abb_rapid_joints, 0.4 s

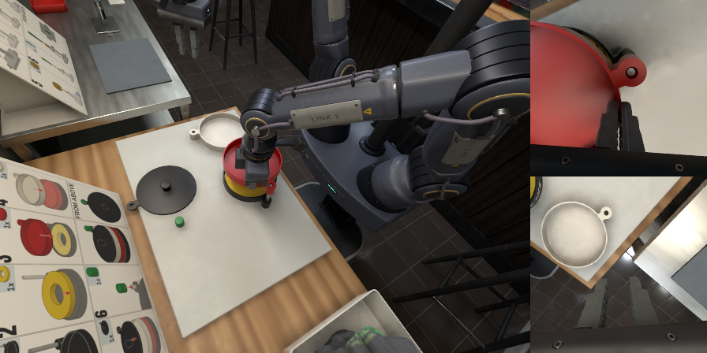R joints -5 14 -17 80 -16 83 125, 448 -358 255, 0 0 -100, 72 -69 0, 22. L joints -31 40 2 94 -21 59 19, 434 -6 106, -1 0 -100, 46 89 0, 2. Torso joints 478. Base. Camera 641 274 631, -38 -44 -81, -86 49 13
T_ROB_R: MoveAbsJ [-5.2,13.8,-16.6,80.5,-15.9,82.6,124.5], vmax, fine, tool0;
T_ROB_R: g_MoveTo 22.2;
T_ROB_L: MoveAbsJ [-30.6,40.0,2.5,93.9,-21.4,59.4,18.8], vmax, fine, tool0;
T_ROB_L: g_MoveTo 2.1;
Set_torso [477.6];
Set_base [0.0,0.0,0.0];

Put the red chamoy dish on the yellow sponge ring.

T_ROB_R: MoveAbsJ [-5.2,13.8,-16.6,80.4,-15.9,82.7,124.5], vmax, fine, tool0;
T_ROB_L: MoveAbsJ [-28.7,43.9,2.7,96.1,-23.7,53.3,20.3], vmax, fine, tool0;
T_ROB_L: g_MoveTo 0.0;
Set_base [0.3,0.0,0.0];
